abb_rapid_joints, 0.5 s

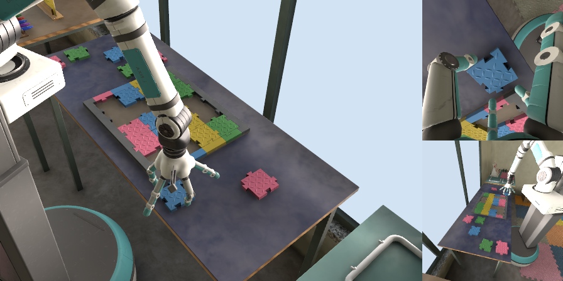R joints 79 45 111 4 24 -149, 182 -469 33, 0 1 -100, 41 91 1, 99, tips 0 -57 147, 112 -37 130, 34 46 147, -34 46 147, -113 -37 129. Torso joints 732. Base. Camera -422 -890 938, 63 33 -70, 49 -87 3
MoveAbsJ [79.1,45.2,110.8,4.3,23.9,-148.7], vmax, fine, tool0;
g_MoveTo 98.6;
Set_thumb [0.0,-57.2,146.8];
Set_index [112.4,-36.8,129.5];
Set_middle [33.9,46.2,146.7];
Set_ring [-33.9,46.3,146.6];
Set_little [-112.7,-36.7,129.1];
Set_torso [732.0];
Set_base [0.0,0.0,0.0];

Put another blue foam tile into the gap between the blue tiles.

MoveAbsJ [79.1,47.5,110.2,4.7,22.2,-149.1], vmax, fine, tool0;
g_MoveTo 86.7;
Set_thumb [0.0,-50.3,146.8];
Set_index [111.8,-36.5,130.2];
Set_middle [30.1,41.1,146.7];
Set_ring [-30.1,41.3,146.6];
Set_little [-112.7,-36.8,129.0];
